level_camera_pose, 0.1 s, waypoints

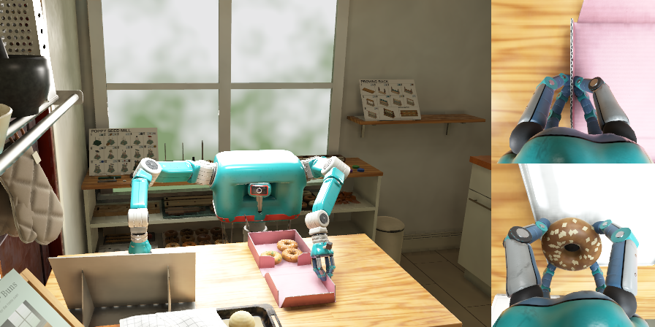R -381 868 1593, 0 100 -1, 83 -1 -56, 84, tips 0 -50 124, 44 0 123, 0 47 123, -47 0 123. L 308 856 1539, 12 85 -52, -57 -37 -73, 2, tips 0 7 123, 9 0 123, 0 -9 122, -8 0 123. Base. Camera 891, 0 27 96, 100 -2 0
R405717648500600499583499444084t500500500i500500500m500500500r500500500 L577714635512585448443463427002t500500500i500500500m500500500r500500500 B500500500

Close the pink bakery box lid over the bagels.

R405712648500600499583499445070t500507500i483500498m500484498r516500498 L577714635511585448443462427001t500488493i482500489m500515491r517500489
